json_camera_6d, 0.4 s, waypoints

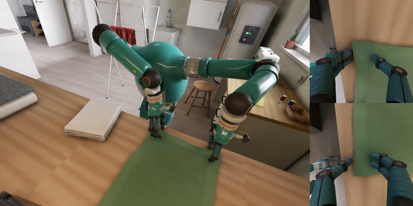R 23 122 616, 15 90 40, -41 43 -81, 44, tips 0 -31 145, 12 30 146, -12 30 146. L 225 195 549, -10 82 56, -42 47 -78, 45, tips 0 32 145, 12 -30 146, -12 -30 146. Camera 483, 8 -80 -60
{"right": {"position": [0.023, 0.122, 0.616], "rotation": [0.899, 0.044, -0.436, -0.412, 0.425, -0.806], "gripper": 0.044, "thumb": [0.000, -0.031, 0.145], "index": [0.012, 0.030, 0.146], "middle": [-0.012, 0.030, 0.146]}, "left": {"position": [0.225, 0.195, 0.549], "rotation": [0.903, 0.311, -0.295, -0.416, 0.472, -0.777], "gripper": 0.045, "thumb": [0.000, 0.032, 0.145], "index": [0.012, -0.030, 0.146], "middle": [-0.012, -0.030, 0.146]}}

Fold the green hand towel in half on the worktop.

{"right": {"position": [0.022, 0.124, 0.618], "rotation": [0.902, 0.046, -0.430, -0.408, 0.420, -0.811], "gripper": 0.036, "thumb": [0.000, -0.026, 0.145], "index": [0.012, 0.026, 0.146], "middle": [-0.012, 0.026, 0.146]}, "left": {"position": [0.224, 0.198, 0.549], "rotation": [0.903, 0.312, -0.295, -0.417, 0.472, -0.777], "gripper": 0.036, "thumb": [0.000, 0.027, 0.145], "index": [0.012, -0.025, 0.146], "middle": [-0.012, -0.025, 0.146]}}
